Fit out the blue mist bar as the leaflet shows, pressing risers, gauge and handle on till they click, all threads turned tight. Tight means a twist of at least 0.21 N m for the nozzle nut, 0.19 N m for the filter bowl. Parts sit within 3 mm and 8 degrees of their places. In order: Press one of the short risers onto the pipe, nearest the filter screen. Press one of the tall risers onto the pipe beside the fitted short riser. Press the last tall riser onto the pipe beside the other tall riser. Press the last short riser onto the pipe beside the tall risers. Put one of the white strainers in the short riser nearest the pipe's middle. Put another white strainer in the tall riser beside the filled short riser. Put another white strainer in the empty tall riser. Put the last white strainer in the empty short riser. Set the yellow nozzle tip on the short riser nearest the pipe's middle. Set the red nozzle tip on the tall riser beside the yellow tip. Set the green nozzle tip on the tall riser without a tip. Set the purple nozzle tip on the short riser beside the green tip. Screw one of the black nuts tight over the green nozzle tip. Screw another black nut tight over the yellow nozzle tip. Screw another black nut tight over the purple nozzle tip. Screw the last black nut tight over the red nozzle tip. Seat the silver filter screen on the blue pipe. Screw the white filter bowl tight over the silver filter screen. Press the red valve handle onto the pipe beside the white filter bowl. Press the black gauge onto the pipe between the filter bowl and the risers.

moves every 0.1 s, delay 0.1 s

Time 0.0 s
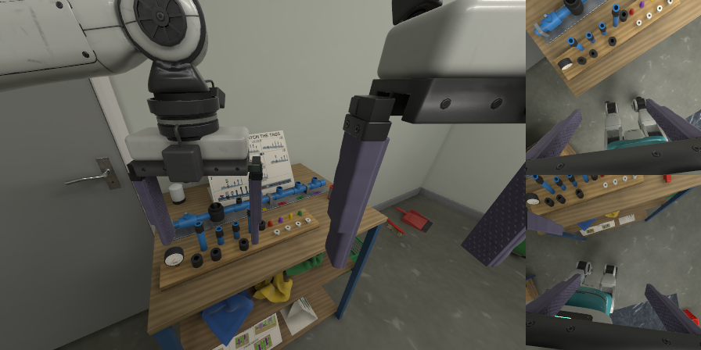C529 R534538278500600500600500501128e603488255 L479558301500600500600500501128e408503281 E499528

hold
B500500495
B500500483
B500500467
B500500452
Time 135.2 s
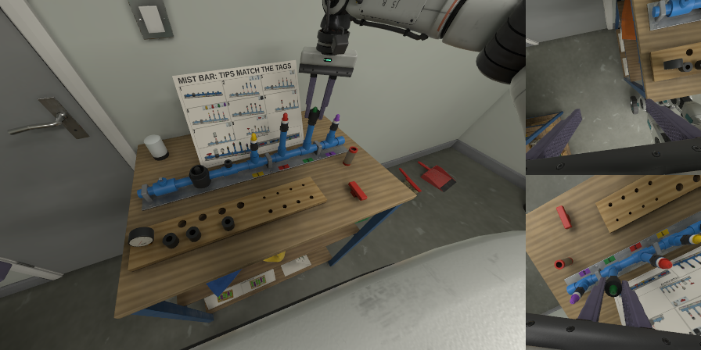C549 R539575376500600500410500544031e582512315 L388573260500600500595500531128e368531193 E482549

R501500501500551500500e498493498
R501500501500552500500
R501500500500552500500
R501500500500551500500
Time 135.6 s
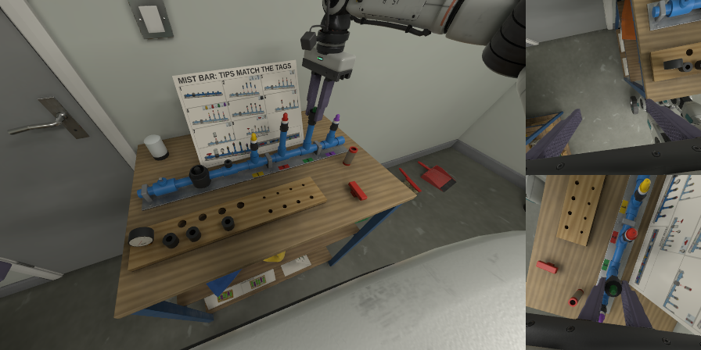C549 R539575376500600500468500595031e582510314 L388573260500600500595500531128e368531193 E482549

R501500501500551500500
R501500501500551500500
R501500500500548500510
R501500500500530500500
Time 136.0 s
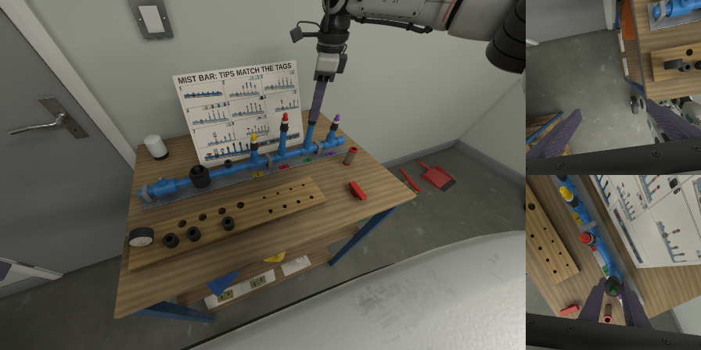C549 R539575376500600500552500586031e581508313 L388573260500600500595500531128e368531193 E482549

hold
R501500500500501500500
hold
hold
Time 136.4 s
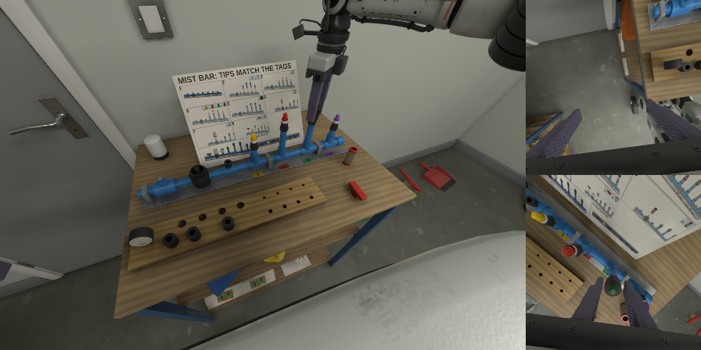C549 R540575376500600500559500581041e581508313 L388573260500600500595500531128e367531193 E482549

R499500500500498500500
R499500500500489500500
R500500500500477500500
R500500500500463500500
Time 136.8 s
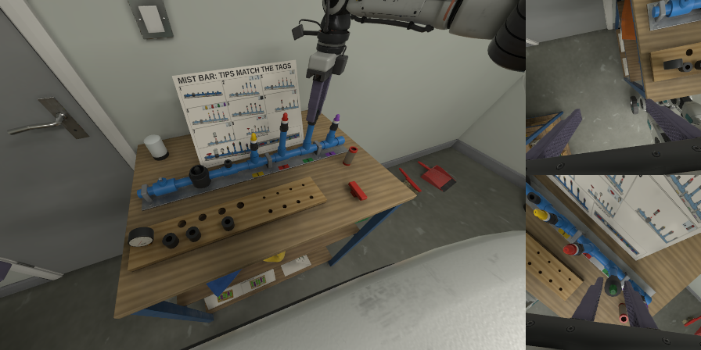C549 R539575376500600500549500587041e581509314 L388573260500600500595500531128e367531193 E482549

R500500500500452500500e500501501
R500500500500449500500
R500500500500448500500
R501501500500447500500
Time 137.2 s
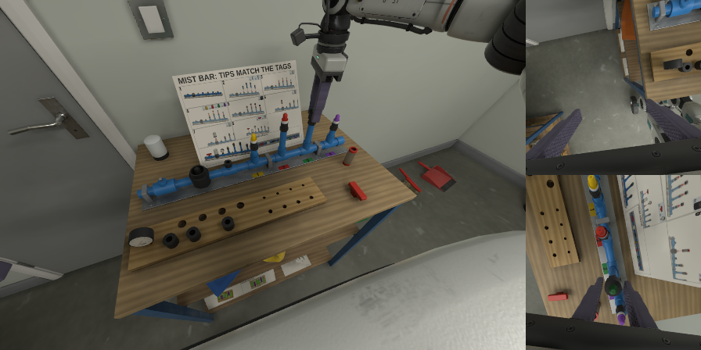C549 R540575376500600500469500595041e582510314 L388573260500600500595500531128e367531193 E482549

R500500500500448500500
R500500500500448500500
R500500500500448500500
R500500501501448500500
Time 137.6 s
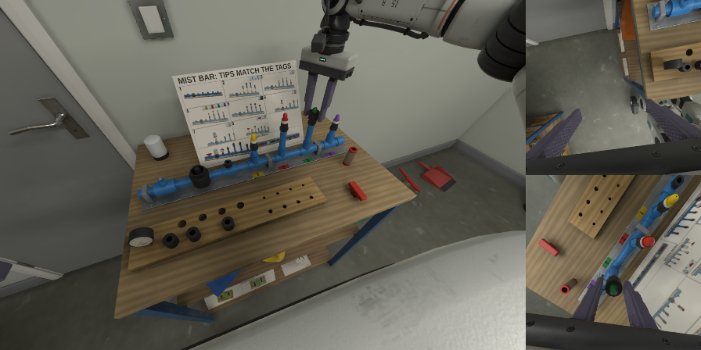C549 R540575376500600500410500543041e582512315 L388573260500600500595500531128e367531193 E482549

R499500500500447500500e501501499
R500500500500447500500
R500500500500448500500
R501501500500448500500
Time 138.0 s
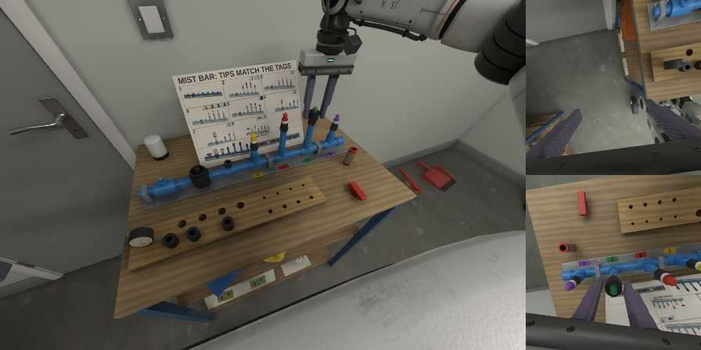C549 R539575376500600500407500464041e583514315 L388573260500600500595500531128e368531193 E482549

R500500500500448500500
R499500500500448500500
R499500500500448500500
R500500500500447500500e500500500
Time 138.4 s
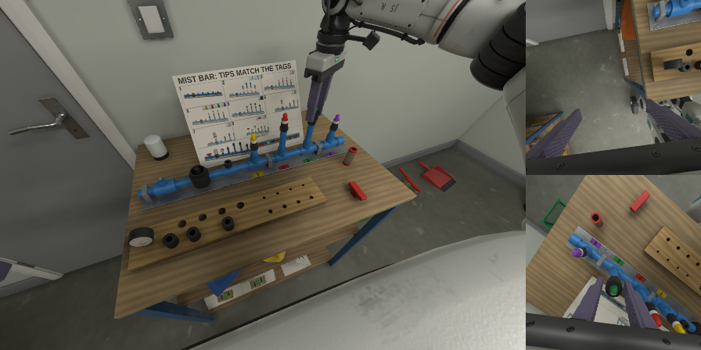C549 R539575376500600500461500408041e583516315 L388573260500600500595500531128e368531193 E482549

R501500500500447500500
R500499500500448500500
R500500500500448500500
R500500500500448500500
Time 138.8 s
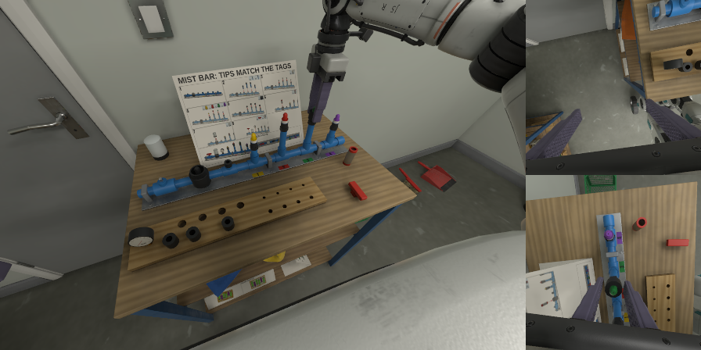C549 R539575376500600500541501409041e583516315 L388573260500600500595500531128e367531193 E482549

R500501500500448500500
R500500500500448500500
R500500500500451500500e498498501
R500500500500470499500
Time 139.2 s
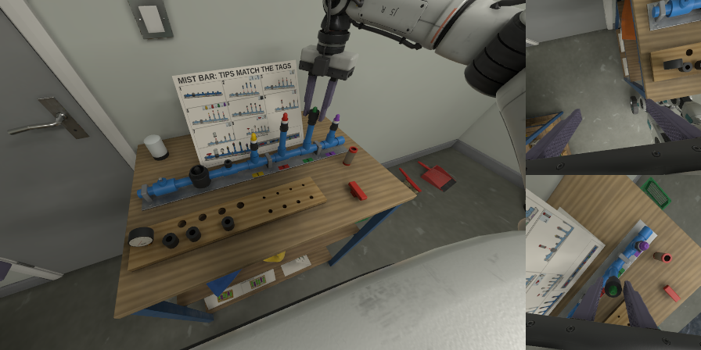C549 R539575376499600500590501456041e583517316 L388573260500600500595500531128e367531193 E482549

R500499500500490499500
R500500500
R500500500500500500460
hold
hold
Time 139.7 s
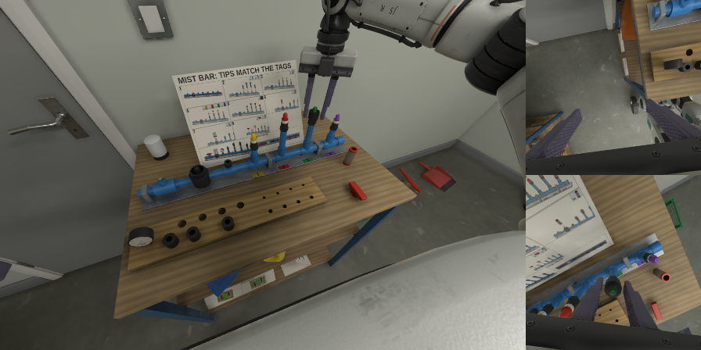C549 R539575376500600500596500473041e583517316 L388573260500600500595500531128e367531193 E482549

hold
hold
hold
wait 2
R500500500500512500500
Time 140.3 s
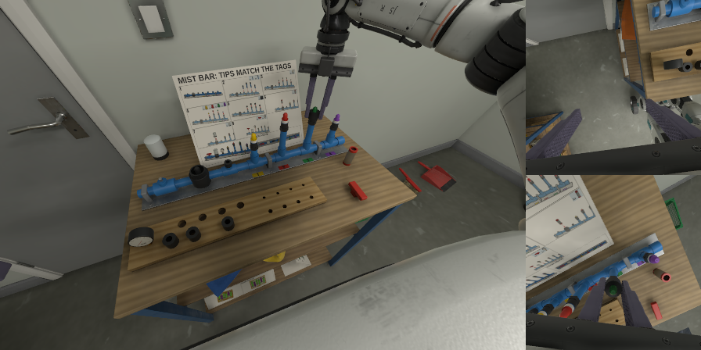C549 R539575376500600500596500471031e583517316 L388573260500600500595500531128e367531193 E482549

R500500500500524500500
R500500500500536500500
R500500500500546500500
R500500500500550500500
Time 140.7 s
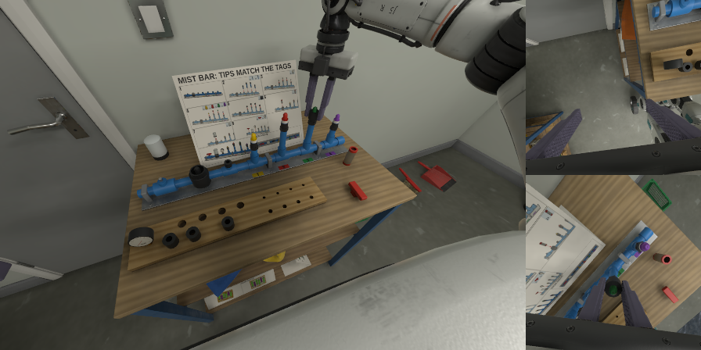C549 R539575376500600500562500421031e583517316 L388573260500600500595500531128e367531193 E482549

R500500500500551500500
R500500500500552500500
R500500500500552500500
R500500500501551500500e502496498
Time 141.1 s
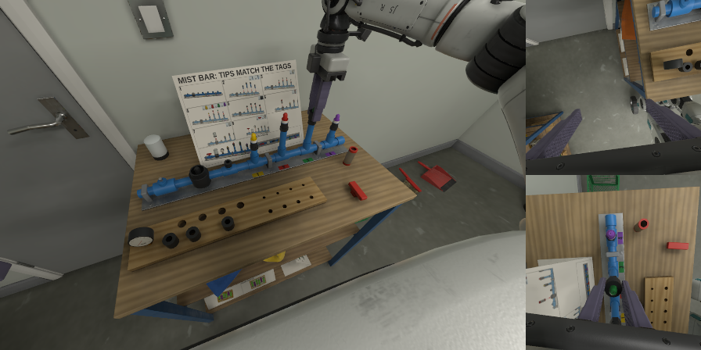C549 R539575376500600500487500401031e583516316 L388573260500600500595500531128e367531193 E482549

R500500501501551500500
R500500501500551500500
R500500501500551500500
R500500501501551500500e500493498
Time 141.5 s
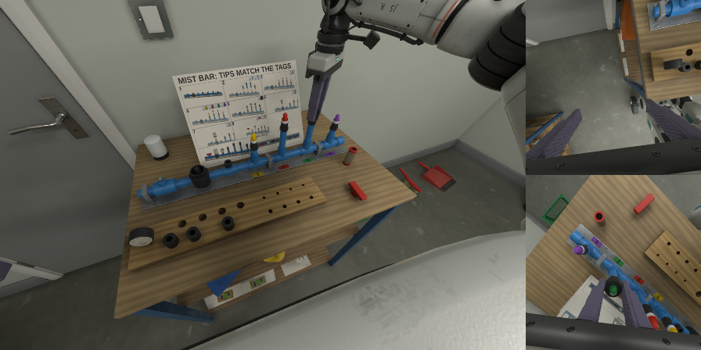C549 R539575376500600500420499439031e583515315 L388573260500600500595500531128e367531193 E482549

R500500501501551500500
R500500501500551500500
R501500501500550500500
R501500501500543499500
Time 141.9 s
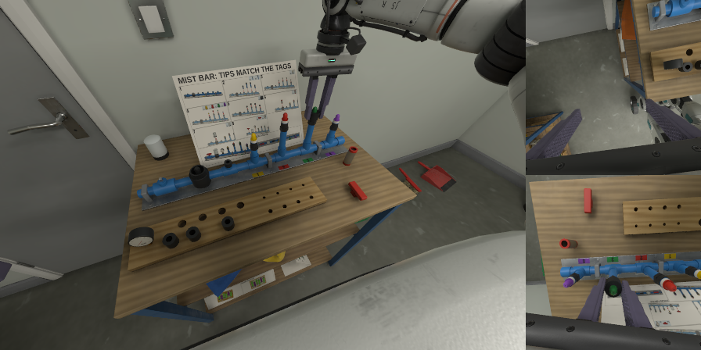C549 R539575376500600500400500503031e583513315 L388573260500600500595500531128e367531193 E482549

R501500501500535499500
R501500501500531500500
R501500501500531500500
R501500501500531499500
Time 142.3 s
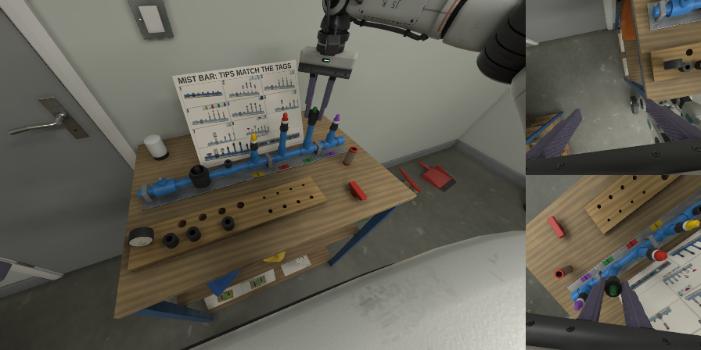C549 R539575376500600500414500552031e582512315 L388573260500600500595500531128e368531193 E482549

R501500501500531499500
R501500501500531500500e498495499
R501500501500530500500
R501500500500524500500
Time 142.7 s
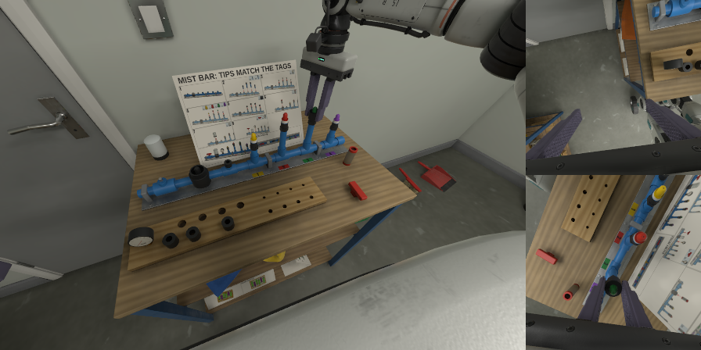C549 R540575376500600500446500584031e582511314 L388573260500600500595500531128e367531193 E482549

R500500500500516500500
R500500500500512500500
R500500500500511500500
R500500500500511500500
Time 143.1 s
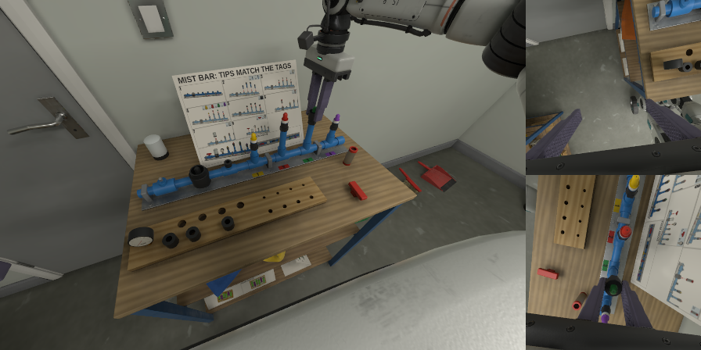C549 R540575376500600500465500594031e582510314 L388572260500600500595500531128e367531193 E482549

R500500500500511500500
R500500500500507500500
hold
hold
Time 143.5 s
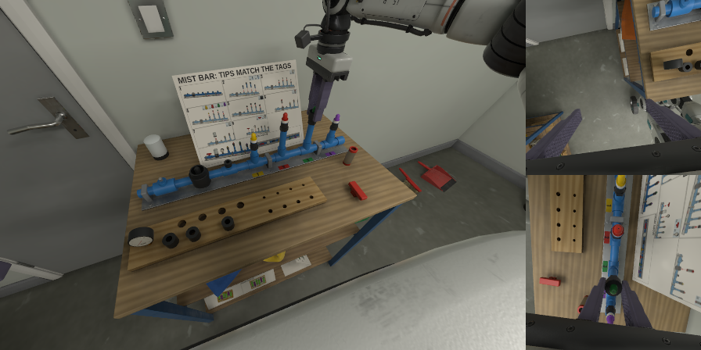C549 R540575376500600500472500596030e582510314 L388572260500600500595500531128e367531193 E482549

R499500500500514500500
R499500500500524500500
R500500500500517500500
hold
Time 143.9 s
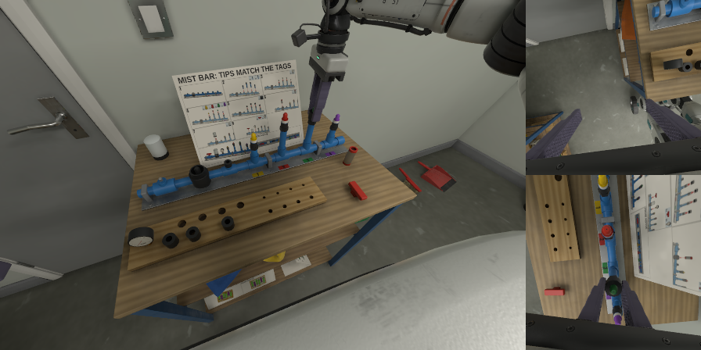C549 R539575376500600500492500600030e582510314 L388572260500600500595500531128e367531193 E482549

hold
R500500500500502500516
hold
hold
hold
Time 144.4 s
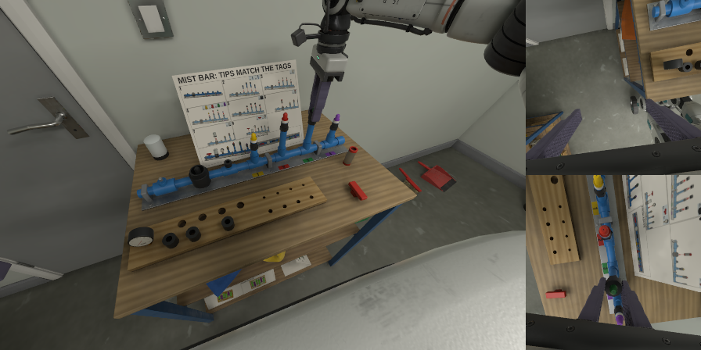C549 R539575376500600500494500600034e582510314 L388572260500600500595500531128e367531193 E482549

hold
hold
R500499500
R500491500
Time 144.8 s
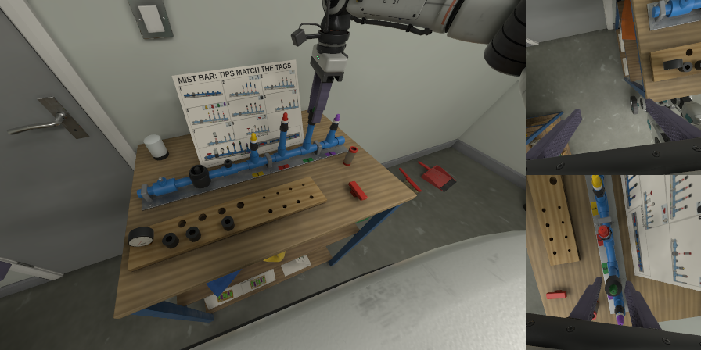C549 R539575376500600500495500600046e582510314 L388572260500600500595500531128e367531193 E482549

R499482500500498500500
R497475496500489500500
R495473489500479500500
R490480478500471500500
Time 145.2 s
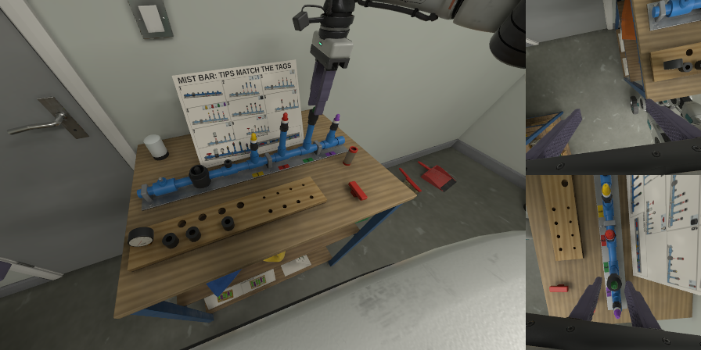C549 R538565374500600500478500598046e581506312 L388573260500600500595500531128e367531193 E482549

R483490468500465500500
R478500462500461499500e512495493
R476507459500459500500e510497495
R474514459499457500500e507501498
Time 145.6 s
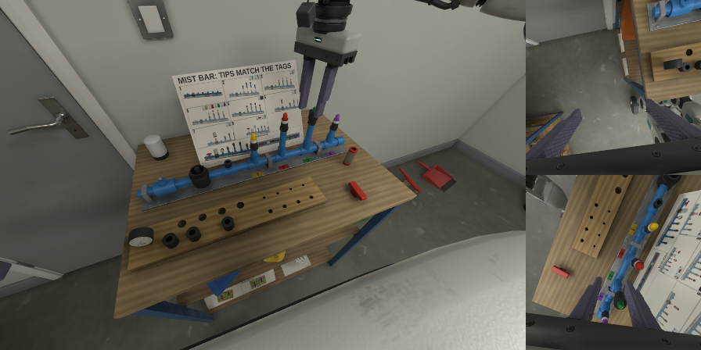C549 R528565355500600501422500562046e586504309 L388573260500600500595500531128e367531193 E482549

R473517461499457500500
R472518462499457500500
R472520462499457500500
R471521464499458500500
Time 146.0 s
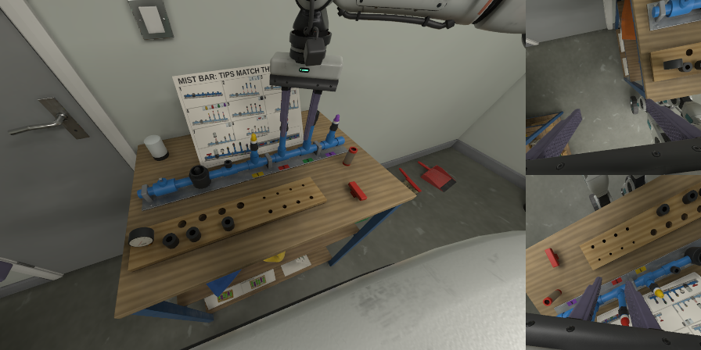C549 R517572340501600501400501508046e586506311 L388573260500600500595500531128e367531193 E482549

R470521465499458501500
R469521466499457501500e482505508
R469522467499457500500
R468522468499458500500
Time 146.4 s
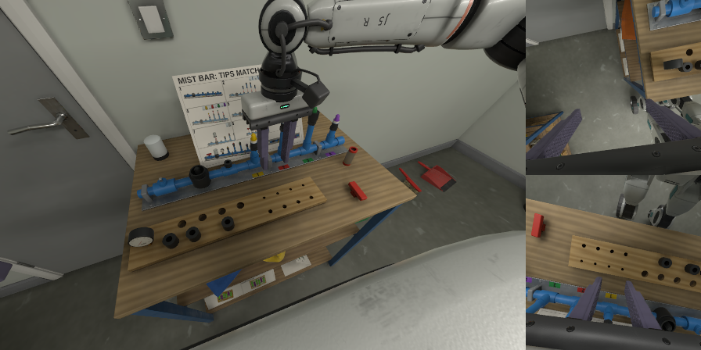C549 R503582325501600501417501444046e577509315 L388573260500600500595500531128e367531193 E482549

R467522469499458501500
R467523470499457501500
R467524471500457501500e465511507
R466525473500457501500e462511505
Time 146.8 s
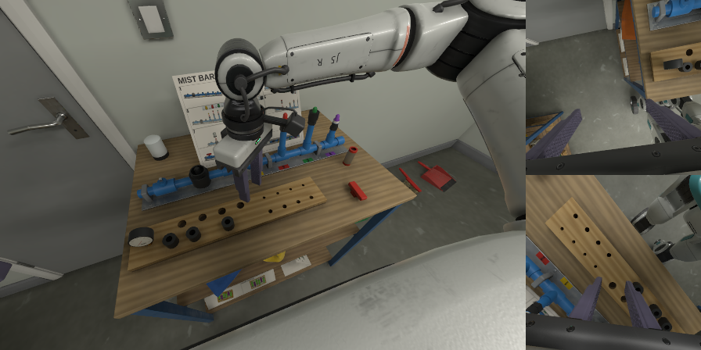C549 R488592312500600500469500405046e562514319 L388573260500600500595500531128e367531193 E482549

R467525475500459500500
R475523481500467500500
R484520488499476501500
R492512494499487501500
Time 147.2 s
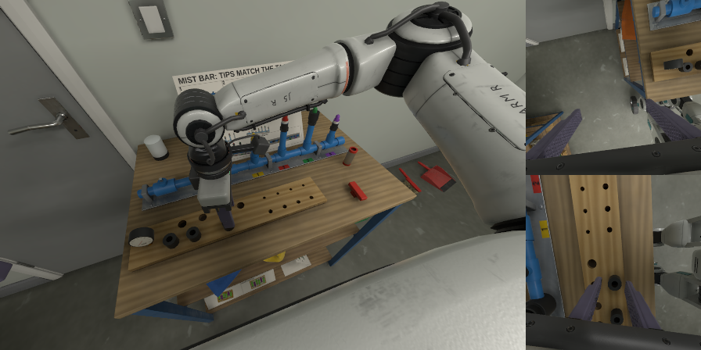C549 R477603303501600500523500403046e548520320 L388573260500600500595500531128e367531193 E482549

hold
hold
hold
hold
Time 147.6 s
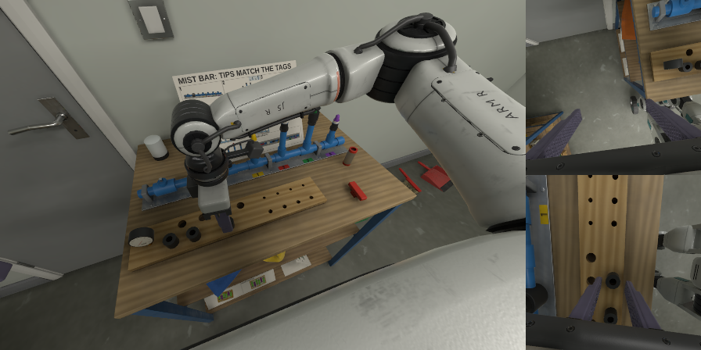C549 R476604302500600500524500403046e548521320 L388573260500600500595500531128e367531193 E482549

R500508501
R500516501
R501519501
R500517501
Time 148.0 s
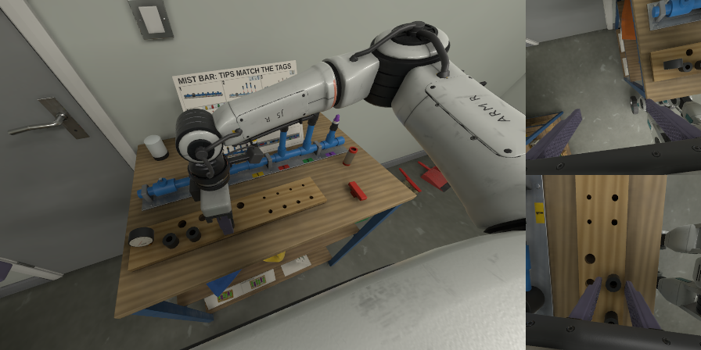C549 R476610303500600500524500403046e547524321 L388573260500600500595500531128e367531193 E482549

R500510500
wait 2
R500500500500500500460
R500500500500500500460
R500500500500500500460
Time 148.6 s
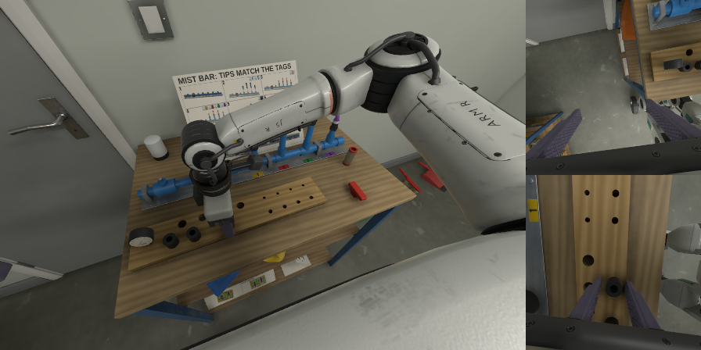C549 R476612303500600500524500403046e547525321 L388573260500600500595500531128e367531193 E482549

hold
R500500500500500500460
hold
R500498500
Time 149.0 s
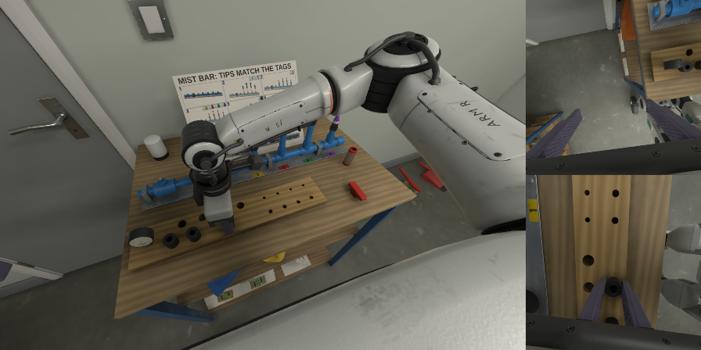C549 R476612303500600500524500403030e547525321 L388573260500600500595500531128e367531193 E482549

R501487502
R504474506
R510465516
R516461525
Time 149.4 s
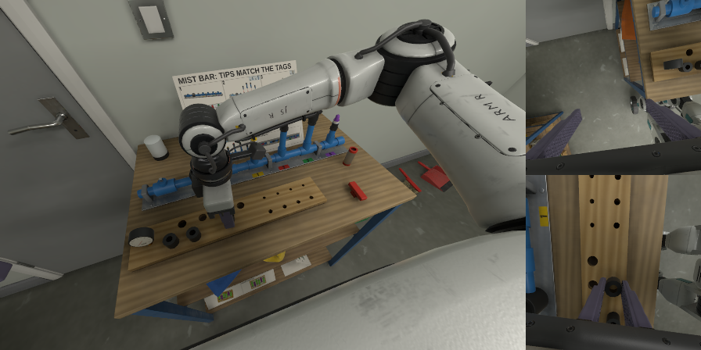C549 R480599308500600500524500403030e551521321 L388573260500600500595500531128e368531193 E482549

R519462532
R521465535
R523468537
R524470539
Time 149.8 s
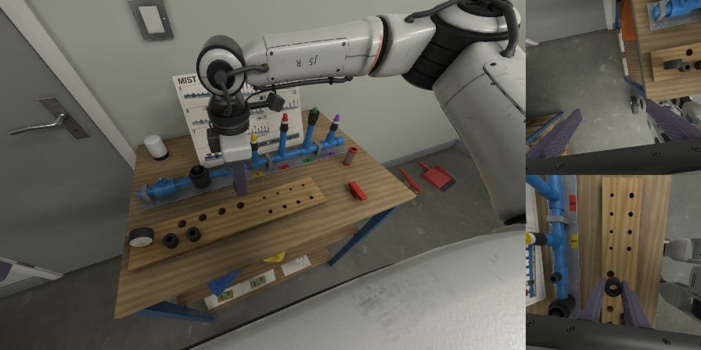C549 R489584324500600499524500403030e563515319 L388573260500600500595500531128e367531193 E482549

R524471540e518490495
R524472540e515491495
R525473540e512493496
R525474540e509494496
